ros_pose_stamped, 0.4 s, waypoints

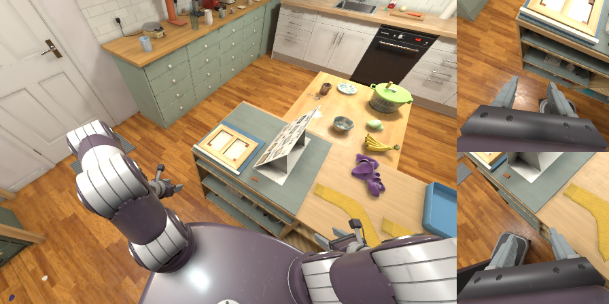R 233 -306 214, 50 28 -82, 49 -87 1, 66. L 323 354 142, 58 -9 -81, -17 -99 -2, 60. Base. Camera 7 9 931, 58 14 -81, 23 -97 0
right_pose: {position: {x: 0.2335, y: -0.3060, z: 0.2143}, orientation: {x: -0.922, y: -0.245, z: -0.292, w: 0.072}}
right_gripper: {position: 0.0659}
left_pose: {position: {x: 0.3230, y: 0.3542, z: 0.1422}, orientation: {x: 0.949, y: -0.083, z: 0.305, w: 0.019}}
left_gripper: {position: 0.0596}
base: {forward: 0.0000, left: 0.0000, turn_left: 0.000}

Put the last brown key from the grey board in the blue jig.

right_pose: {position: {x: 0.2371, y: -0.2967, z: 0.2161}, orientation: {x: -0.922, y: -0.250, z: -0.288, w: 0.072}}
left_pose: {position: {x: 0.3262, y: 0.3628, z: 0.1378}, orientation: {x: 0.949, y: -0.082, z: 0.303, w: 0.021}}
base: {forward: -0.0021, left: -0.0247, turn_left: -0.045}
